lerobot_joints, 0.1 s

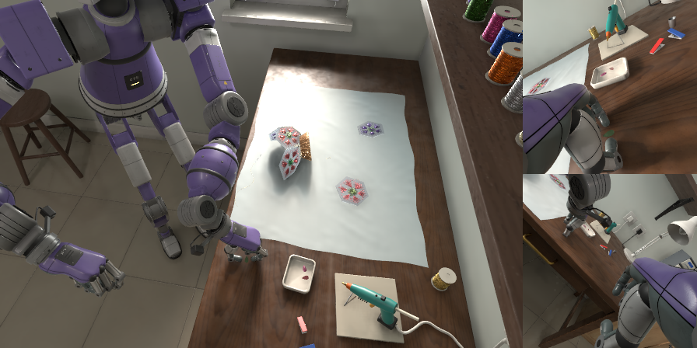R joints 52 67 -31 104 77 -42 -31, 540 -300 874, 31 -5 -95, 66 73 18, 26, tips 16 18 106, 16 75 108, 7 43 74, -10 40 66. L joints 80 -4 -65 52 7 -91 110, 608 13 746, 8 -6 -99, -54 -84 0, 11, tips 17 -28 106, 18 -65 108, 6 -44 74, -10 -40 66. Torso joints 407. Camera 956 -173 1590, -52 36 -78, 57 82 -1
{"right_j1.pos": 52.1, "right_j2.pos": 66.7, "right_j3.pos": -30.9, "right_j4.pos": 103.8, "right_j5.pos": 76.8, "right_j6.pos": -41.7, "right_j7.pos": -31.3, "right_grip.pos": 27, "right_thumb_x.pos": 16.2, "right_thumb_y.pos": 18.5, "right_thumb_z.pos": 106.5, "right_index_x.pos": 16.3, "right_index_y.pos": 74.9, "right_index_z.pos": 107.8, "right_middle_x.pos": 6.6, "right_middle_y.pos": 43.5, "right_middle_z.pos": 74.4, "right_ring_x.pos": -9.9, "right_ring_y.pos": 40.3, "right_ring_z.pos": 65.8, "left_j1.pos": 79.7, "left_j2.pos": -3.6, "left_j3.pos": -65.1, "left_j4.pos": 52.0, "left_j5.pos": 7.4, "left_j6.pos": -90.8, "left_j7.pos": 109.6, "left_grip.pos": 11, "left_thumb_x.pos": 17.3, "left_thumb_y.pos": -28.4, "left_thumb_z.pos": 106.2, "left_index_x.pos": 17.7, "left_index_y.pos": -65.1, "left_index_z.pos": 107.9, "left_middle_x.pos": 6.4, "left_middle_y.pos": -43.6, "left_middle_z.pos": 73.9, "left_ring_x.pos": -9.9, "left_ring_y.pos": -40.1, "left_ring_z.pos": 66.2, "t1.pos": 406.6}

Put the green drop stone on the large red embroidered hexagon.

{"right_j1.pos": 52.2, "right_j2.pos": 66.6, "right_j3.pos": -30.9, "right_j4.pos": 103.7, "right_j5.pos": 76.8, "right_j6.pos": -41.8, "right_j7.pos": -31.3, "right_grip.pos": 27, "right_thumb_x.pos": 16.6, "right_thumb_y.pos": 18.4, "right_thumb_z.pos": 106.2, "right_index_x.pos": 16.3, "right_index_y.pos": 74.9, "right_index_z.pos": 107.7, "right_middle_x.pos": 6.6, "right_middle_y.pos": 43.5, "right_middle_z.pos": 74.5, "right_ring_x.pos": -9.9, "right_ring_y.pos": 40.2, "right_ring_z.pos": 65.5, "left_j1.pos": 79.7, "left_j2.pos": -3.8, "left_j3.pos": -65.1, "left_j4.pos": 51.4, "left_j5.pos": 7.3, "left_j6.pos": -90.4, "left_j7.pos": 109.5, "left_grip.pos": 9, "left_thumb_x.pos": 17.3, "left_thumb_y.pos": -31.4, "left_thumb_z.pos": 106.2, "left_index_x.pos": 17.8, "left_index_y.pos": -61.9, "left_index_z.pos": 107.7, "left_middle_x.pos": 6.3, "left_middle_y.pos": -43.8, "left_middle_z.pos": 74.8, "left_ring_x.pos": -9.9, "left_ring_y.pos": -40.1, "left_ring_z.pos": 66.7, "t1.pos": 406.6}
